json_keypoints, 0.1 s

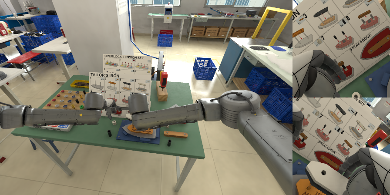R 614 113 140, 0 0 -100, 100 0 0, 44, tips 14 20 134, 26 81 136, 8 81 136, -11 46 60. L 651 298 92, 0 0 -100, -100 -1 0, 37, tips 14 -24 134, 25 -78 135, 7 -78 135, -11 -43 71. Base. Head 8 40. Camera 142 14 693, 75 10 -65, 14 -99 0
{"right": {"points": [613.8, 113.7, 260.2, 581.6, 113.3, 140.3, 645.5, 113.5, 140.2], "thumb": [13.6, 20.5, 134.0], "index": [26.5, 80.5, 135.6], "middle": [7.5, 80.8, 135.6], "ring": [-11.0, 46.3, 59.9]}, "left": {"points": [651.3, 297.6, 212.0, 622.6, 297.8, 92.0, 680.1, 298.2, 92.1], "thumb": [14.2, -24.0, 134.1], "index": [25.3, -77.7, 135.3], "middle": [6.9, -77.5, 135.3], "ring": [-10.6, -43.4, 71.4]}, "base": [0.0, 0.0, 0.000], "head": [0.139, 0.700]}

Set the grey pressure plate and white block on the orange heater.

{"right": {"points": [613.8, 113.7, 262.3, 588.8, 113.4, 142.4, 638.4, 113.4, 142.3], "thumb": [15.6, 51.5, 125.0], "index": [24.8, 65.2, 132.4], "middle": [6.7, 65.8, 130.6], "ring": [-11.0, 46.4, 59.8]}, "left": {"points": [651.3, 297.6, 209.5, 622.5, 297.8, 89.5, 680.3, 298.2, 89.5], "thumb": [14.0, -24.2, 134.1], "index": [25.1, -77.2, 135.8], "middle": [6.9, -77.7, 135.4], "ring": [-10.8, -43.7, 71.2]}, "base": [-0.1, -0.1, 0.000]}
